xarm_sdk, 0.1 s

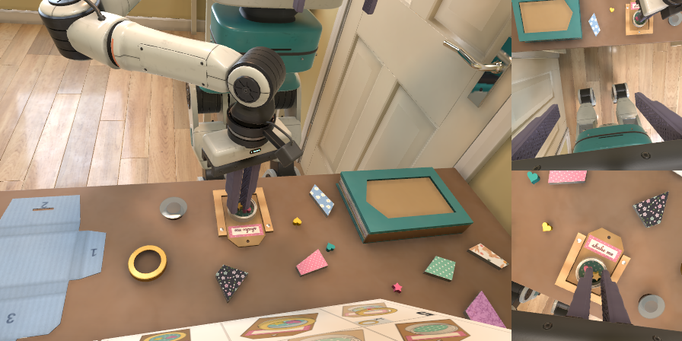R 512 -174 29, 0 0 -100, 23 -97 0, 15. L 319 20 310, 0 0 -100, 0 -100 0, 128. Camera 869 -306 509, -64 28 -71, 26 96 13
right.set_servo_cartesian([512.1, -174.2, 29.4, -179.8, -0.1, 13.2])
right.set_gripper_position(96)
left.set_servo_cartesian([319.2, 20.2, 310.1, -179.9, 0.0, 0.1])
left.set_gripper_position(850)

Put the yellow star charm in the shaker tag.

right.set_servo_cartesian([511.9, -174.2, 29.5, -179.8, -0.1, 13.1])
right.set_gripper_position(196)
